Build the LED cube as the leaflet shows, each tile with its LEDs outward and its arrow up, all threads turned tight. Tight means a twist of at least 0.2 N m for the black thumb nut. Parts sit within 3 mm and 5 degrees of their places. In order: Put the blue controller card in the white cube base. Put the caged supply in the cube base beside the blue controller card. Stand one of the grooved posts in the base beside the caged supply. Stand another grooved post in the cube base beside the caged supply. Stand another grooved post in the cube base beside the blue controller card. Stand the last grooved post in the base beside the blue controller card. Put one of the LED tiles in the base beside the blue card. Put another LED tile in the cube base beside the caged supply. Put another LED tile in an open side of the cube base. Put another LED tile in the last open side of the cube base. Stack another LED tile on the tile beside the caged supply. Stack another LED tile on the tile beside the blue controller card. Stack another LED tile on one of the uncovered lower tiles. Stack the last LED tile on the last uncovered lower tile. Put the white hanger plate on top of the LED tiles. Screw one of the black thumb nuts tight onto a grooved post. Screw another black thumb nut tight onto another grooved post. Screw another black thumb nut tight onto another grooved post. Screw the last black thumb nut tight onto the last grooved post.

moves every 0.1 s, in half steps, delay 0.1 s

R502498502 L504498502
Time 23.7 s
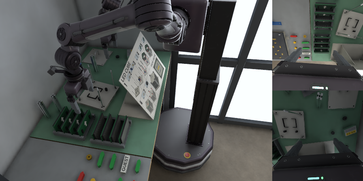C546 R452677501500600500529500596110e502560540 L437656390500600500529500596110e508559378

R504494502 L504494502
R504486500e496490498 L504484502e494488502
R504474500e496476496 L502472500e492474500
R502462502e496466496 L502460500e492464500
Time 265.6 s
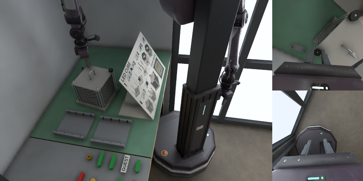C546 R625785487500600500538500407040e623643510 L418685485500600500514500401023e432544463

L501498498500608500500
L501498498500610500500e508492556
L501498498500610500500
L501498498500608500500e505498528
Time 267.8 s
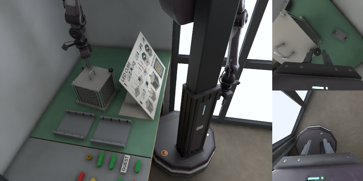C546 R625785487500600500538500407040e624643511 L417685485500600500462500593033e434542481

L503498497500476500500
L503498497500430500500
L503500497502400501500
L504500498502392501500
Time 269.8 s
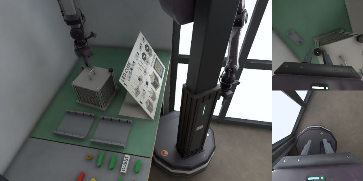C546 R625785487500600500538500407040e623643510 L418685485500600500576500435033e432554445

L502498501500390500500
L501498498498390499500
L501498498500392500500
L503498500500392500500
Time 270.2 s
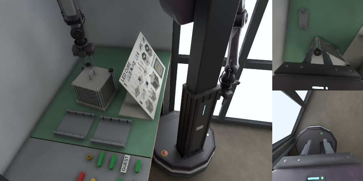C546 R625785487500600500538500407040e623643510 L418685485500600500599500514033e433556442

L504498498500390500500
L504498498500390500500
L504500498500416500500
L503500500500460500500
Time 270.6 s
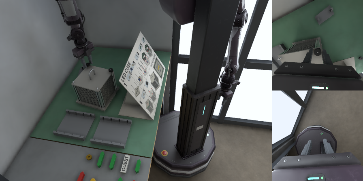C546 R625785487500600500538500407040e623643510 L418685485500600500556500583033e433557441

hold
hold
L501496498
L501496498500502500467
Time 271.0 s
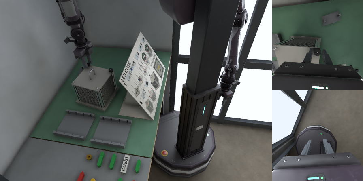C546 R625785487500600500538500407040e623643510 L418686485500600500540500592033e433558441

hold
L503498500500500500500
hold
hold
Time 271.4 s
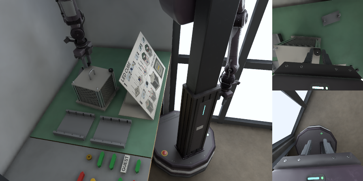C546 R625785487500600500538500407040e623643510 L418685485500600500541500591024e433558441

hold
L503498500500524500500
L503500500500570500500
L503500500500600500500
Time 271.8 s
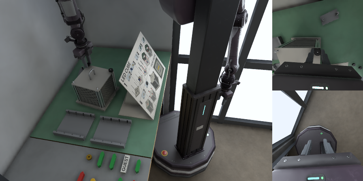C546 R625785487500600500538500407040e623643510 L418685485500600500554500584023e433558441

L503500500500606500500e497492513
L503500500500608500500
L503500500500610500500
L503500500500610500500
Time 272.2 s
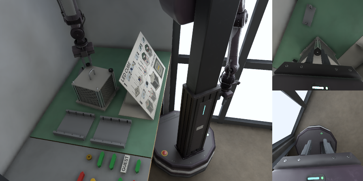C546 R625785487500600500538500407040e623643510 L418685485500600500598500517023e432556443

L503500500500608500500
L503500500500608500500
L503500500500608500500
L503500500500608500500
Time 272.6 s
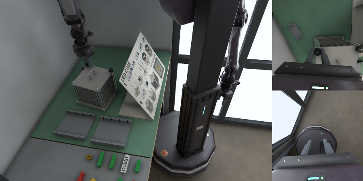C546 R625785487500600500538500407040e623643510 L418685485500600500579500439023e432555445

L503500500501610498500
L503500500501610498500e498486521
L503500500500608500500
L503500500500608500500
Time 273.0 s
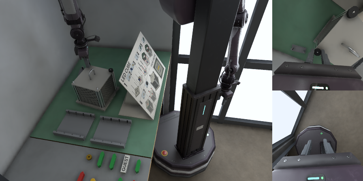C546 R625785487500600500538500407040e623643510 L418685485500600500507500400023e432552448

L503498500500608500500
L503498500500610500500
L503500500500610500500
L503500500500608500500e499482538
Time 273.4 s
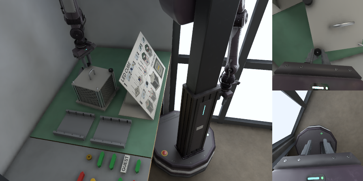C546 R625785487500600500538500407040e623643510 L418686485500600500430500428023e431549453

L503500500500608500500
L503500500500608500500
L503498500500608500500
L503498500500610500500
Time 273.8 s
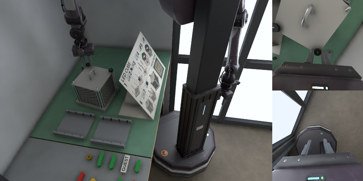C546 R625785487500600500538500407040e623643510 L418686485500600500400500503023e431545462

L503498500500610500500e505488554
L503500500500608500500
L503500500500608500500
L503500500500584500500
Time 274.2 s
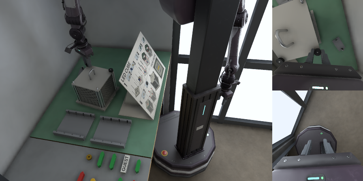C546 R625785487500600500538500407040e623643510 L418686485500600500436500577023e432542473

L503500500500540500500
hold
hold
L503498500500500500500
hold
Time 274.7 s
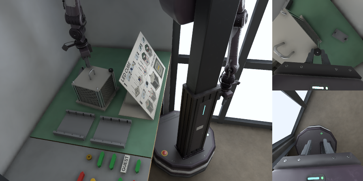C546 R625785487500600500538500407040e623643510 L418686485500600500460500592023e433542478

hold
hold
L503498500500500500500
hold
hold
hold
L503498500500500500510
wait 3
